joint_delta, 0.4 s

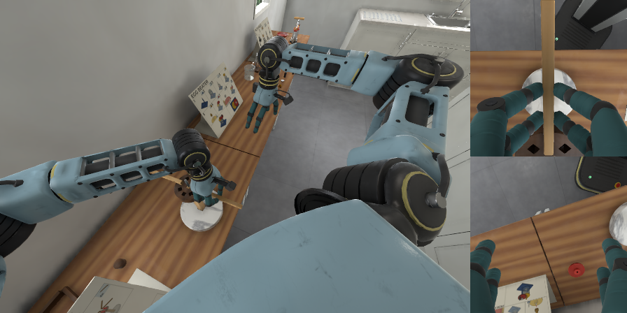R joints 116 76 -116 104 -84 88 101, 442 -391 339, -1 0 -100, -26 97 1, 112, tips 18 -66 131, 19 67 131, -19 66 131, -19 -66 131. L joints 87 3 -97 101 -90 79 -141, 312 -92 265, -9 -5 -99, -52 85 0, 6, tips 19 11 131, 19 -12 131, -19 -11 130, -19 11 130. Torso joints 821. Base. Camera 114 -44 741, 48 -33 -81, -56 -83 0

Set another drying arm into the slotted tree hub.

R500499500499500500500500t500500500i500500500m500500500r500500500 L499500499500500499499499t500501500i500498500m500499500r500501501 B500500500
